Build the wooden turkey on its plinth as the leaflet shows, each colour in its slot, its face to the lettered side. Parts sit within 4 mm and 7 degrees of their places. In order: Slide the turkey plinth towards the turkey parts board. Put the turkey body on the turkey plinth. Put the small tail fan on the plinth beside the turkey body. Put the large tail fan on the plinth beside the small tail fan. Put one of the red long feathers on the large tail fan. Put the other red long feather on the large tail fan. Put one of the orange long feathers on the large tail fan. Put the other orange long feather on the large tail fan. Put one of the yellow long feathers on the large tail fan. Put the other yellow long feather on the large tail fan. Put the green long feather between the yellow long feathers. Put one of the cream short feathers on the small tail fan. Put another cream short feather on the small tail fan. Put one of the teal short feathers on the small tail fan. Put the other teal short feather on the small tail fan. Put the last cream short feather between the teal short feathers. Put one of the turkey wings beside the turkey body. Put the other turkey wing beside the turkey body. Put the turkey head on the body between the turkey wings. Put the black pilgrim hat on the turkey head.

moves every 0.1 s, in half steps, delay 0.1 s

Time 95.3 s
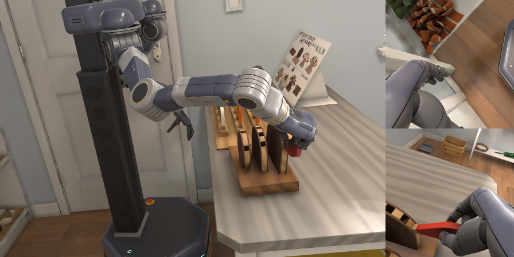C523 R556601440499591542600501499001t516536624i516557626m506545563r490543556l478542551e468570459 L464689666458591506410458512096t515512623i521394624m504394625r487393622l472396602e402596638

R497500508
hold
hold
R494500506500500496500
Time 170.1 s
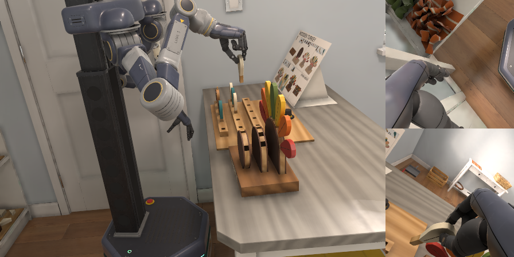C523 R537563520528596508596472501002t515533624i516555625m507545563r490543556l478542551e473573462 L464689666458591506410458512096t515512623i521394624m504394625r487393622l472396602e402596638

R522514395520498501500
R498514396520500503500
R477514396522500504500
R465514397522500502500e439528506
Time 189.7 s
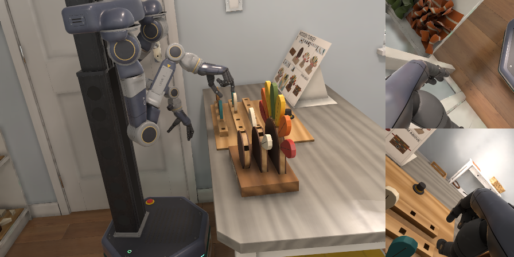C523 R522600554533594492594467503019t515523624i515570626m506543574r490540566l479539560e446620524 L464689666458591506410458512096t515512623i521394624m504394625r487393622l472396602e402596638

R474526530514500497500
R489518515
hold
hold
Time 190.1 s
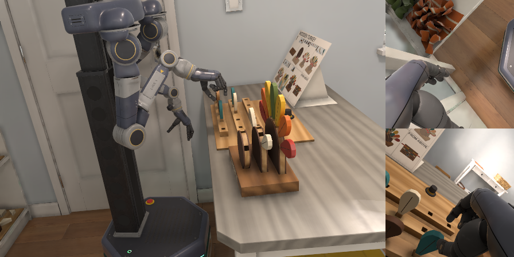C523 R518605560535594500594465500019t515523624i515570626m506543574r490540566l479539560e434619520 L464689666458591506410458512096t515512623i521394624m504394625r487393622l472396602e402596638

R498500500
hold
Rt500503500i500495499
R500510498t500505500i500493499
R502524498502498502500t500505500i500494500
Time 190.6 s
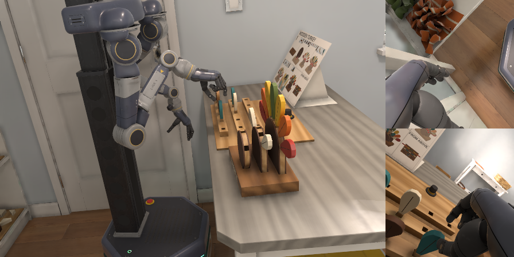C523 R517605561535594500594465500016t515524624i515568625m506543574r490540566l479539560e434619520 L464689666458591506410458512096t515512623i521394624m504394625r487393622l472396602e402596638

R500530500t500504500i500496500
R498530500t500504500i501496500
R500524498t500504500i501495500
R500514498t499504500i500495500
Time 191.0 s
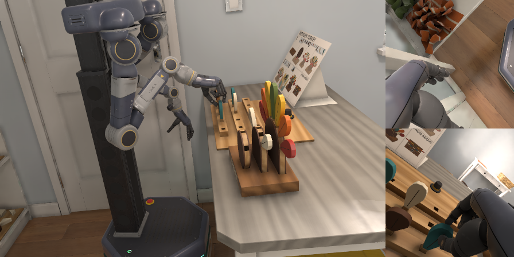C523 R517612561533594501594467501008t515530624i516562625m506543574r490540566l479539560e428618518 L464689666458591506410458512096t515512623i521394624m504394625r487393622l472396602e402596638

R500506500t500504500i500495500
Rt500504500i500495500
Rt500502499i500497499
Rt501507498i502492497m500500498r500501498l500501498
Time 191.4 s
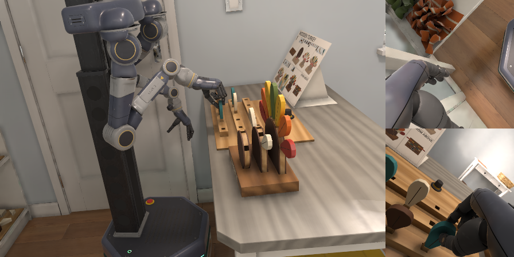C523 R518613561534594501594466501003t515533625i516558626m506544574r490540566l479539560e426618518 L464689666458591506410458512096t515512623i521394624m504394625r487393622l472396602e402596638

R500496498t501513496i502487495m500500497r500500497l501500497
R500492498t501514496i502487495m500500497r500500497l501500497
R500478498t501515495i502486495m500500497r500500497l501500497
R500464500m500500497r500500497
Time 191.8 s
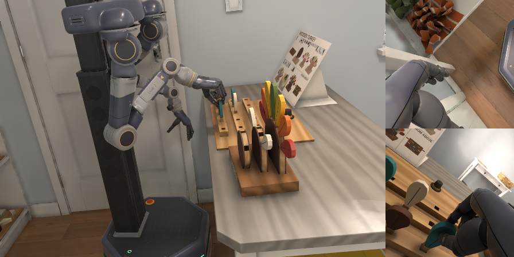C523 R518612560533594501594467501001t515534624i516556625m506544571r490540563l479539557e427618518 L464689666458591506410458512096t515512623i521394624m504394625r487393622l472396602e402596638

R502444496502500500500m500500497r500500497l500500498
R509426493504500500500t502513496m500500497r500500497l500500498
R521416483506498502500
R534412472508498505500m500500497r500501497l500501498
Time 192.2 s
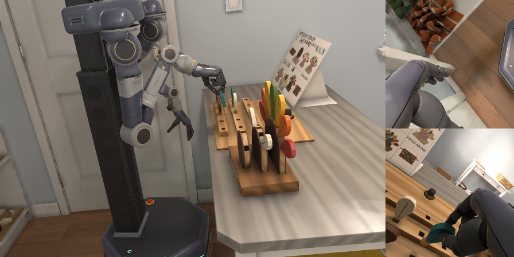C523 R519598560534594503594466500001t514535624i516556625m506544567r490540560l479539554e440620522 L464689666458591506410458512096t515512623i521394624m504394625r487393622l472396602e402596638

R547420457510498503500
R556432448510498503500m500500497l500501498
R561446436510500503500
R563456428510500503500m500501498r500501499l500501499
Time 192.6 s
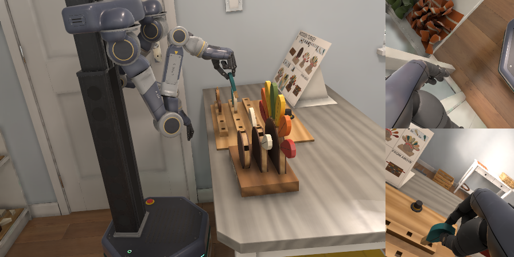C523 R530581550531595510595469499001t514534624i516556625m506544564r490541557l478541552e468615527 L464689666458591506410458512096t515512623i521394624m504394625r487393622l472396602e402596638

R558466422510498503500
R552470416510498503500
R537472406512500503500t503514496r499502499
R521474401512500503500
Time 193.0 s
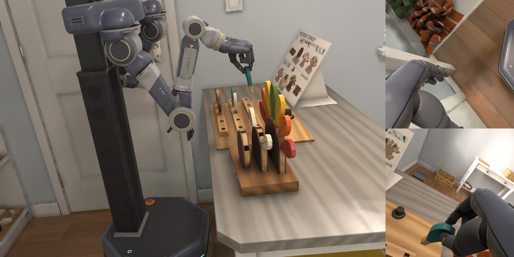C523 R543574532528594518596472498001t514534624i516556625m506545563r490542556l478541551e482608522 L464689666458591506410458512096t515512623i521394624m504394625r487393622l472396602e402596638

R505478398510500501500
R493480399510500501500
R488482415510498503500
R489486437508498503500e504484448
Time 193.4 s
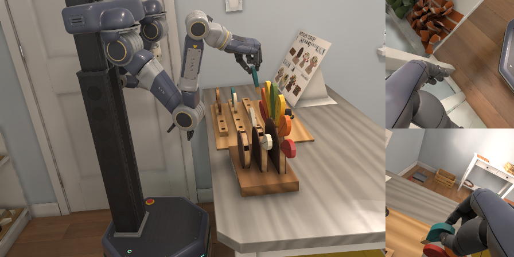C523 R544569511526593526596474496001t515535624i516556625m506545563r490543556l478541551e489602513 L464689666458591506410458512096t515512623i521394624m504394625r487393622l472396602e402596638

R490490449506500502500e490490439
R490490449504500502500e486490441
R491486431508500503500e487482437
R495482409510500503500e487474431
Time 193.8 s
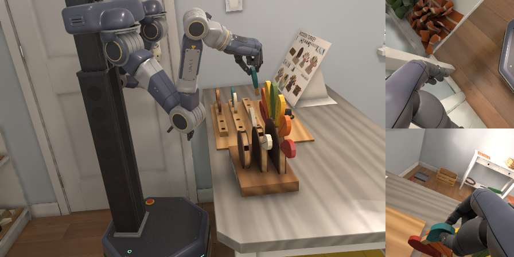C523 R542567499524592531597476496001t515535624i516556625m506545563r490543556l478541551e488599501 L464689666458591506410458512096t515512623i521394624m504394625r487393622l472396602e402596638

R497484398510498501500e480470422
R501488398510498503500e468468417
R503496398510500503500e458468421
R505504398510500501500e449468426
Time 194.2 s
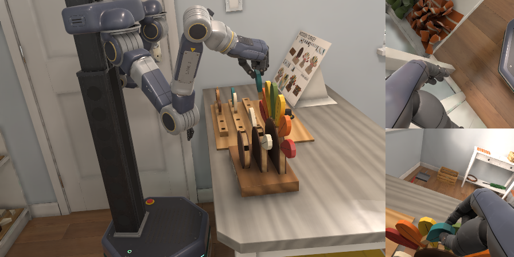C523 R542564476521590538598479495001t515535624i516556625m506545563r490543556l478541551e483593484 L464689666458591506410458512096t515512623i521394624m504394625r487393622l472396602e402596638

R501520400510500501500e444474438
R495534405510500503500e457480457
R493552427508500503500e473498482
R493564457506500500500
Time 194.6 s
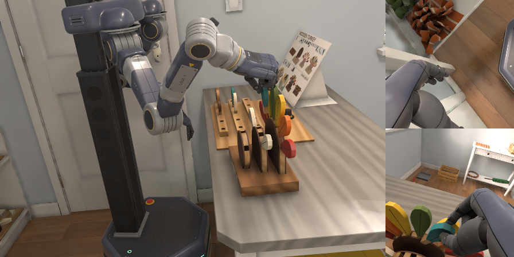C523 R542570455519587546598481495001t515535624i516556625m506545563r490543556l478541551e472587471 L464689666458591506410458512096t515512623i521394624m504394625r487393622l472396602e402596638

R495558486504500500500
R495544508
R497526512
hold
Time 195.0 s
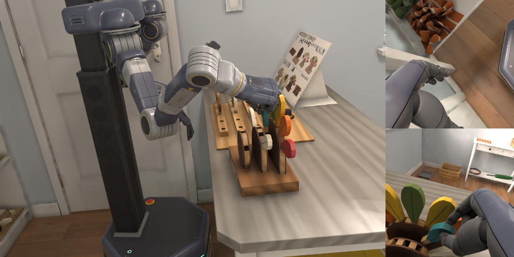C523 R541582452518586548598482494001t515535624i516556625m506545563r490543556l478541551e469591472 L464689666458591506410458512096t515512623i521394624m504394625r487393622l472396602e402596638

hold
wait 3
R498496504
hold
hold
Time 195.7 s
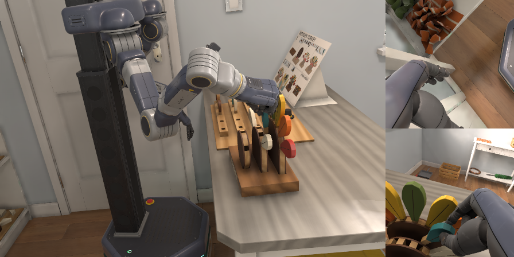C523 R541582453519586548598482494001t515535624i516556625m506545563r490543556l478541551e469592473 L464689666458591506410458512096t515512623i521394624m504394625r487393622l472396602e402596638

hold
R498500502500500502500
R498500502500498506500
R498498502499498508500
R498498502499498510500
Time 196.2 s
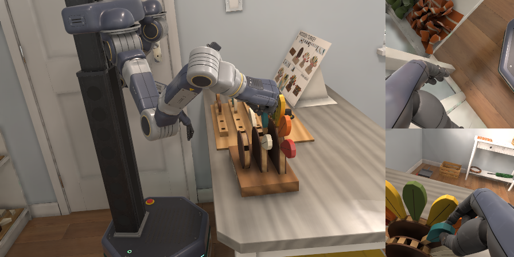C523 R541582453516586548599484495001t515535624i516556625m506545563r490543556l478541551e469592473 L464689666458591506410458512096t515512623i521394624m504394625r487393622l472396602e402596638

R498500504497498510500
R500502504497498510500
R500502504500498506500
R498504506500498502500
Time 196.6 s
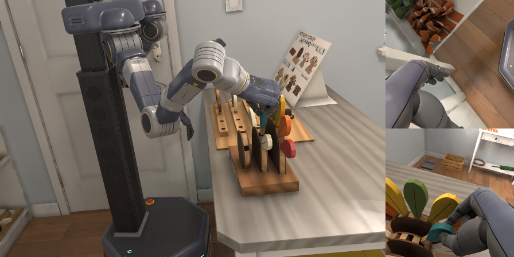C523 R541583453509588547600492496001t515535624i516556625m506545563r490543556l478541551e470589471 L464689666458591506410458512096t515512623i521394624m504394625r487393622l472396602e402596638

R498508506
R498508506
R497506508
R497506508
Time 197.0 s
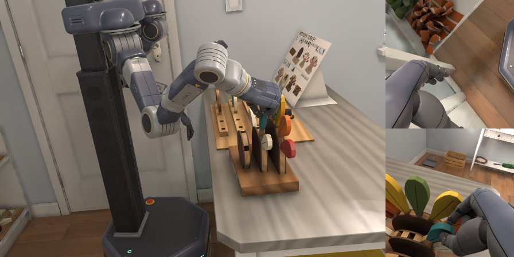C523 R541585454508588547600493497001t515535624i516556625m506545563r490543556l478541551e470590472 L464689666458591506410458512096t515512623i521394624m504394625r487393622l472396602e402596638

R498508506
R498508506
R498508506
R500508506
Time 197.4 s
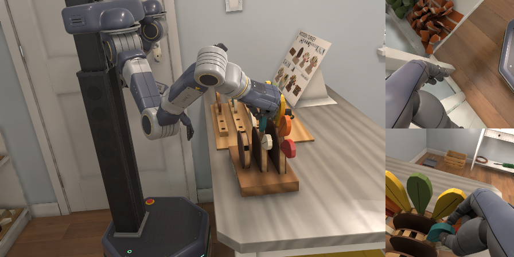C523 R540587455508588547600493497001t515535624i516556625m506545563r490543556l478541551e470592473 L464689666458591506410458512096t515512623i521394624m504394625r487393622l472396602e402596638

R500506506
R497506508
R497508508
R498508506
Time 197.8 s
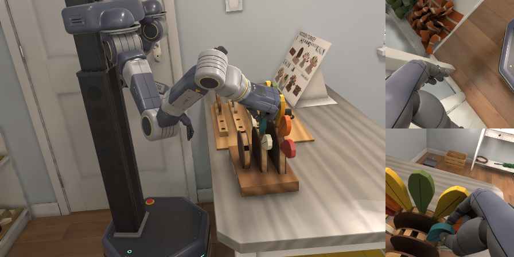C523 R541589456508588547600493497001t515535624i516556625m506545563r490543556l478541551e469593474 L464689666458591506410458512096t515512623i521394624m504394625r487393622l472396602e402596638

R498506504
R498504504
R498498502
hold
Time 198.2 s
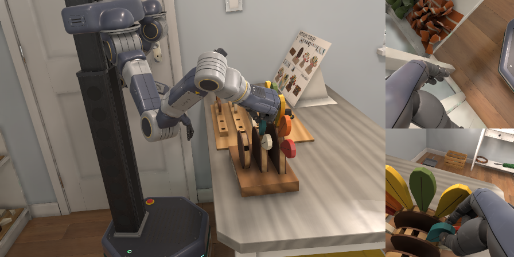C523 R540590457508588547600492497001t515535624i516556625m506545563r490543556l478541551e469594475 L464689666458591506410458512096t515512623i521394624m504394625r487393622l472396602e402596638

hold
hold
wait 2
Rt502509497i502491497
R498500502t500502499i500498499
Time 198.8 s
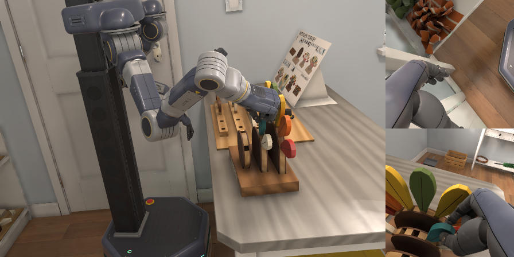C523 R540589457508588547600493497001t515535624i516556625m506545563r490543556l478541551e469594475 L464689666458591506410458512096t515512623i521394624m504394625r487393622l472396602e402596638

Rt500499500i500501500
Rt500498500i499502500
R498496500t500497500i499503500
R498488496t500495500i499506500m500500501r500499501l500500501
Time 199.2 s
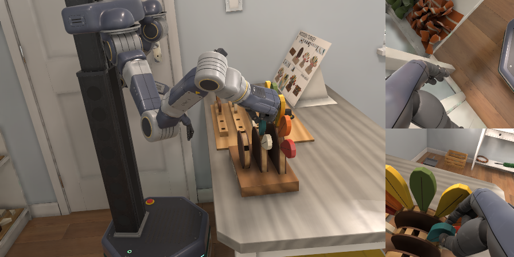C523 R540590457508588547600493497004t515532624i516558626m506545563r490543556l478541551e469594475 L464689666458591506410458512096t515512623i521394624m504394625r487393622l472396602e402596638

R495476490t500490500i499512500m500498504r500498504l500500503
R493466487t500493500m500497505r500499503l500499503
R486452499i500506500m500500505r500499506l501498505
R481442519498502498500m500500504l501499503e485484479
